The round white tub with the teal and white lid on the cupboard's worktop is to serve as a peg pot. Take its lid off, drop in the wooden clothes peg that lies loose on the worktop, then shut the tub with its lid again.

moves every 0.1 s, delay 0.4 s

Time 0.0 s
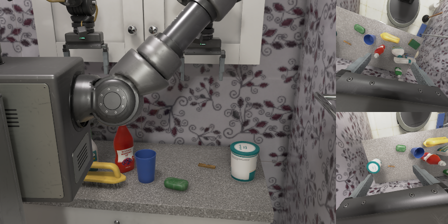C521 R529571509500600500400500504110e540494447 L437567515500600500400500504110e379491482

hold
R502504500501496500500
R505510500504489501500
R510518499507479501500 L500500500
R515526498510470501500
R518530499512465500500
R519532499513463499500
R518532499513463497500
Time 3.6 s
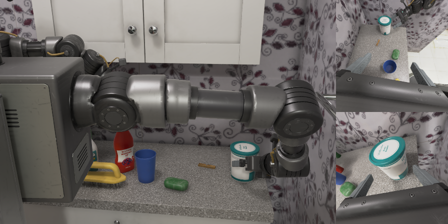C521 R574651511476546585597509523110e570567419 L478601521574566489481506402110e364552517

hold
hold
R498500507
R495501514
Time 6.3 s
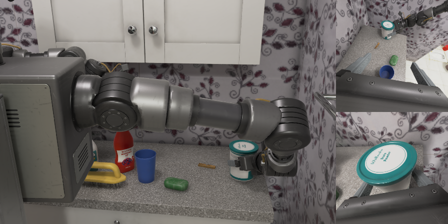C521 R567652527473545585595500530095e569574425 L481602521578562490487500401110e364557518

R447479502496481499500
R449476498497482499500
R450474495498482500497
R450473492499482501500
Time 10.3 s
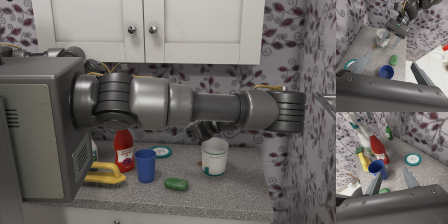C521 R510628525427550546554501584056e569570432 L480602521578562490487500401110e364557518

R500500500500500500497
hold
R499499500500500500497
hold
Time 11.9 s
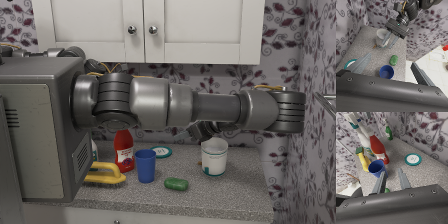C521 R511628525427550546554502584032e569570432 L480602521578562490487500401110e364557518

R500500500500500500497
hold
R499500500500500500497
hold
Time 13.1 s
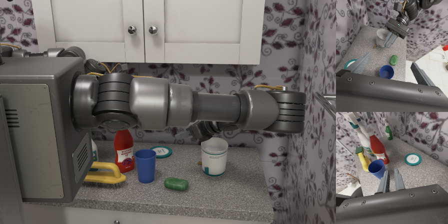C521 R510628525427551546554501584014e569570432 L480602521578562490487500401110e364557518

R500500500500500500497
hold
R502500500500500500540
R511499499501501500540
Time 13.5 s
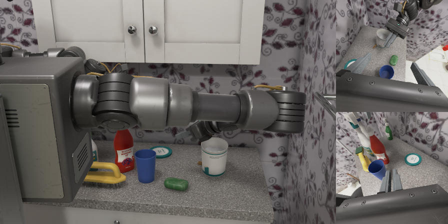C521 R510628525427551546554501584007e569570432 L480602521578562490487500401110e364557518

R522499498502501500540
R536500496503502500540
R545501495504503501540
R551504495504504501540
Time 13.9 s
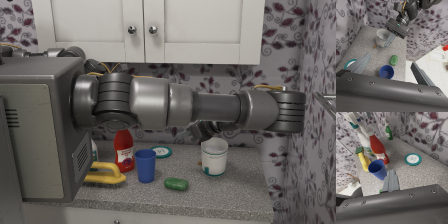C521 R512628525427550546554501584000e569570431 L480602521578562490487500401110e364557518

R550507495505503501540
R550512496505503501540
R547517497505503501539
R543525498505504501500
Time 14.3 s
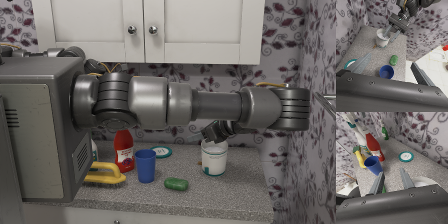C521 R528628523429548551557498582057e570567427 L480602521578562490487500401110e364557518

R538532499505504501500
R528538502505504501500
R517539504505503501500
R507532504
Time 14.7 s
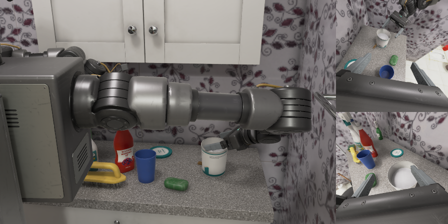C521 R546634522430543557561493579110e569569427 L480602521578562490487500401110e364557518

R502522503502502500500
hold
R499504500
hold
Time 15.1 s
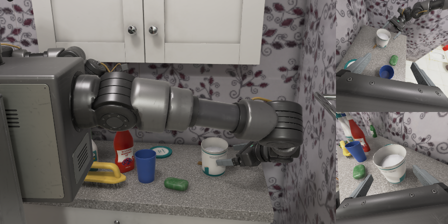C521 R555649523432538562564490576110e567581432 L480602521578562490487500401110e364557518

hold
R499500501
R494500505
R488501509
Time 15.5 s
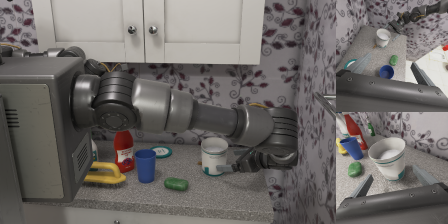C521 R555651523433538563565489575110e566583432 L480602521578562490487500401110e364557518

R482502514
R479504517500500500496
R478504518
R482503516500500500496
R486502512
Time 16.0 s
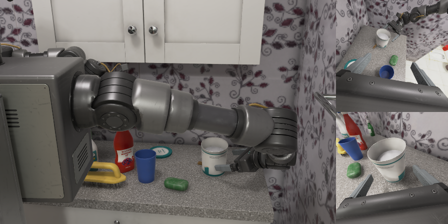C521 R552652525433538563565489575110e566583434 L480602521578562490487500401110e364557518

R490501508500500500496
hold
R498500501500500500496
hold
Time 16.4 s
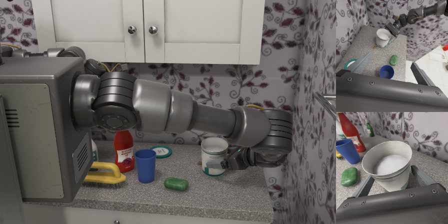C521 R545653532433538563565489575102e564586437 L480602521578562490487500401110e364557518

R500500500500500500496
hold
hold
R500497500
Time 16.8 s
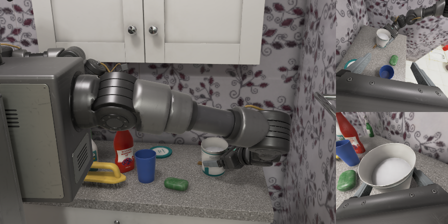C521 R543653533433538563565489575095e564586438 L480602521578562490487500401110e364557518

R501494499500501500500
R508492498498505500500
R517491496497510500500
R525494493495515500500
R529496491495518500500
R532498491495520501500
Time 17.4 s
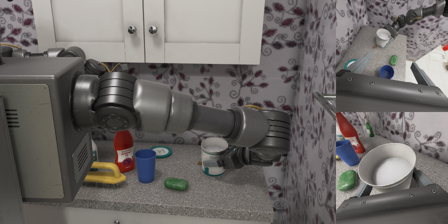C521 R543653533433538564565489575095e565585437 L480602521578562490487500401110e364557518

R533499492496520501500
R532499491498520502500
R531499492499520503500
R527500492500518503500
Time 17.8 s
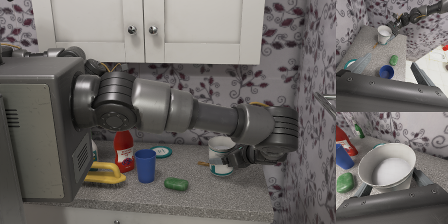C521 R553651531447543573579494560095e567580429 L480602521578562490487500401110e364557518

R522502493501514502500
R513505495501508501500
R506507498501504501500
R501506500
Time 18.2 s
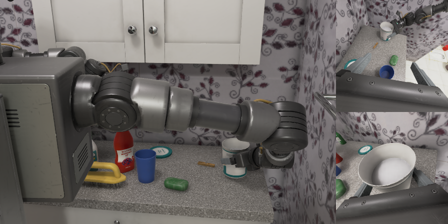C521 R566652528467544583593499537095e568576425 L480602521578562490487500401110e364557518

R500504500
hold
hold
hold
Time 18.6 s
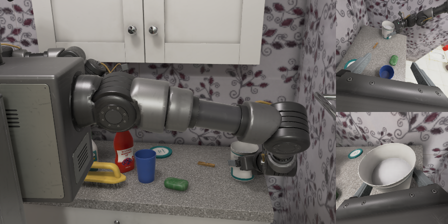C521 R570654526475543587596500527095e568578424 L480602521578562490487500401110e364557518

hold
R500499500
hold
hold
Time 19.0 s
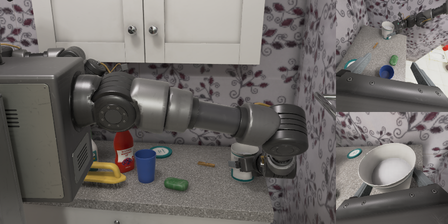C521 R571655526476543587596500527095e568579424 L480602521578562490487500401110e364557518

hold
R500500500500500500516
hold
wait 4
R500497498499500499500
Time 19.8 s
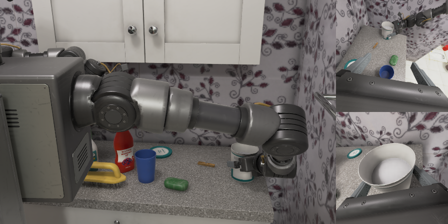C521 R571655526476543587596500527110e568579424 L480602521578562490487500401110e364557518

R500490495497500499500
R501481492494500498500
R503470489490500497500
R503463487487500496500
R503459485486500496500
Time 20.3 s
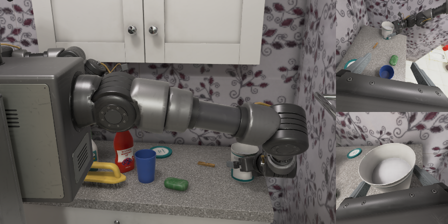C521 R571654526476544586596500527110e568578424 L480602521578562490487500401110e364557518

R497463491486497495500
R483472505487492492500
R468485519487485489460
R457498527487481488460
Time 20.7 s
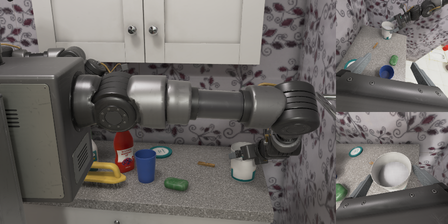C521 R572641521478558578596500527110e570559419 L480602521578562490487500401110e364557518

R454509527487479489460
R455520525487478490460
R457528523487477491460
R460536522488476492468
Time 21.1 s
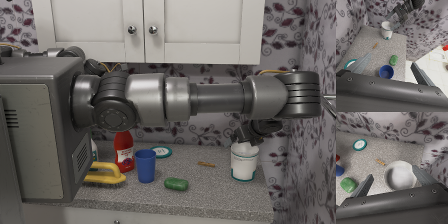C521 R564633525476571566592494539100e570557420 L480602521578562490487500401110e364557518

R465539523488475494500e470522571
R472538526488474495500e464507577
R481533527489476496500e459493578
R488529520493483497500e465493559
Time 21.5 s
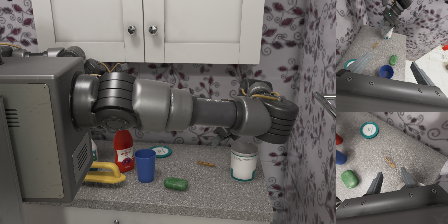C521 R548641535470584546576492565043e566577439 L480602521578562490487500401110e364557518

R494526512497491498500e476497534
R497521504e489501514
R499515501
R500507500
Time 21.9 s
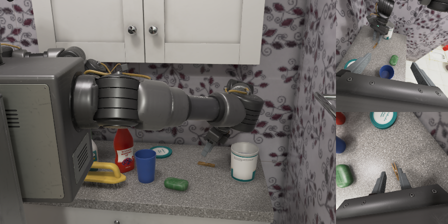C521 R537656545464591521550499587032e553582468 L480602521578562490487500401110e364557518

hold
hold
hold
hold
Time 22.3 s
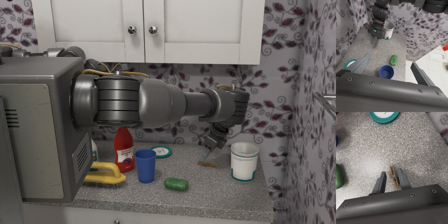C521 R536663547464591519545500589032e547582477 L480602521578562490487500401110e364557518

R499505501500501500496
R498511502
R497513502500501500500
R498511501500501500496e498501502
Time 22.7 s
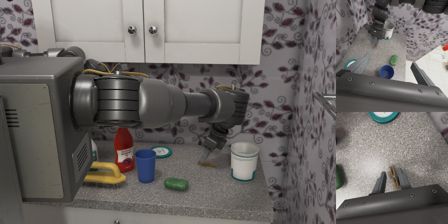C521 R536663547464591519545500589032e547582477 L480602521578562490487500401110e364557518

R500506500
R501501500500500500496
hold
R500499500500500500496
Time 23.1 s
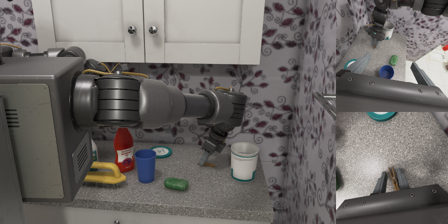C521 R535668547464591519547500588024e545584478 L480602521578562490487500401110e364557518

R499500500
R499500500500500500496
hold
R500499500500500500497
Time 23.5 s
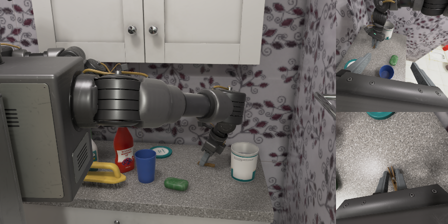C521 R536668547464591519547500588016e545583479 L480602521578562490487500401110e364557518

hold
R500500500500500500497
hold
R500496500
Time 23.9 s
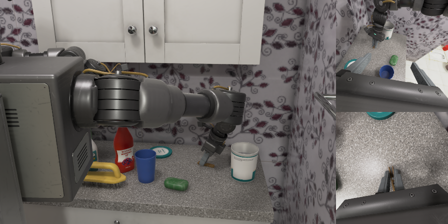C521 R535668547464591519547500588011e545583479 L480602521578562490487500401110e364557518

R500489500
R501479497501503500500
R502470491502508500500
R505462483503514501500
R509456478504519502500
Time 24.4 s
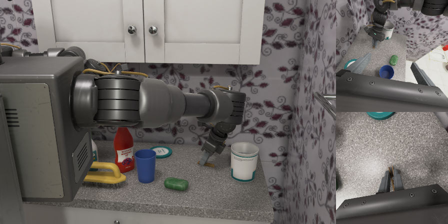C521 R535667548464591519547500588011e545582478 L480602521578562490487500401110e364557518

R514454476505521503500
R517453479505521504500
R523455481505520505500
R529460483505518505500
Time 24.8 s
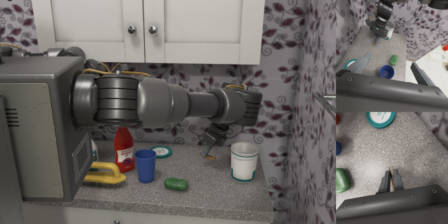C521 R537655544466591526558498582011e553579469 L480602521578562490487500401110e364557518

R538468483504516505500
R545476484504515506500
R548486486504513505500
R548496486504511504500
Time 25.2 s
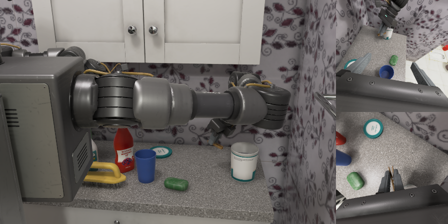C521 R546636535472586542580496560011e566570444 L480602521578562490487500401110e364557518

R538502490503507503500
R522506494501504502500
R507506498
R500504500
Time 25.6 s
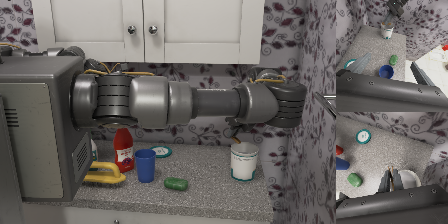C521 R564629529475582552590499544011e569565432 L480602521578562490487500401110e364557518

hold
R499500500
hold
R500501500500500500495
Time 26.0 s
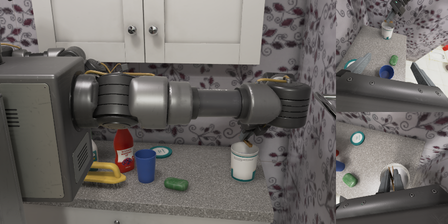C521 R570631527475581553591501541011e569564431 L480602521578562490487500401110e364557518

R500506500
R499513500
R499520500
R500524501
R500527501
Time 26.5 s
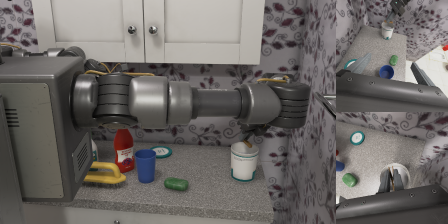C521 R570632527476581553591500541011e569565431 L480602521578562490487500401110e364557518

R499527500
R499522500
R500515500500500499514
R500508500
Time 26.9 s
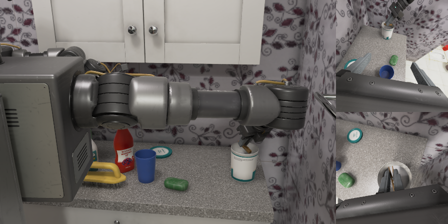C521 R570640527475581553591501541011e569568432 L480602521578562490487500401110e364557518

hold
hold
hold
hold
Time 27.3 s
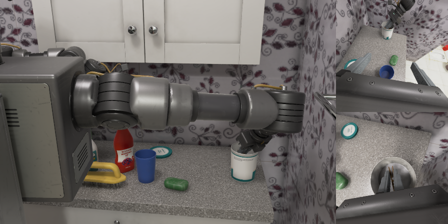C521 R570647527476581553591500541011e569570433 L480602521578562490487500401110e364557518

hold
R500490500
R500479500
R500465500
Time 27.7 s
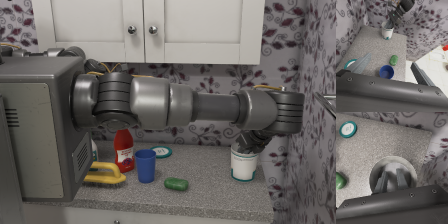C521 R569648527476581553591500541025e568570434 L480602521578562490487500401110e364557518

R497459500500501500540
R486466507501501501540
R473481515501501501540
R461499522500501500540
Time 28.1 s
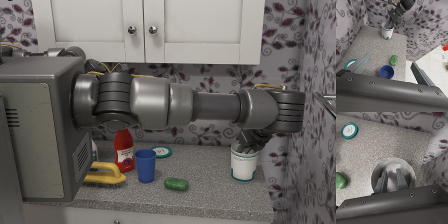C521 R570645528476581553591500541025e569569433 L480602521578562490487500401110e364557518

R454508526500501500540
R451515527500501500540
R451517526501501500538
R451519524501501500500
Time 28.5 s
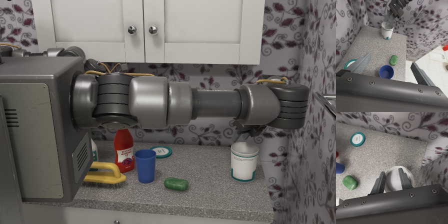C521 R565632530476581554592500540043e569566432 L480602521578562490487500401110e364557518

R451520523501501501500e489518528
R451521523501502501500
R452521524
R451522523501502500500
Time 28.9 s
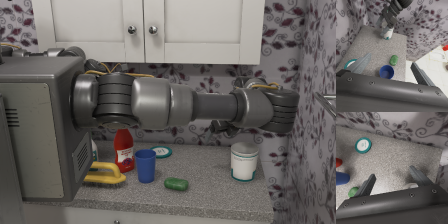C521 R544638542477580555592500539108e566574444 L480602521578562490487500401110e364557518

R451523522
R451524521
R453523522501501500500
R453523522501502500500
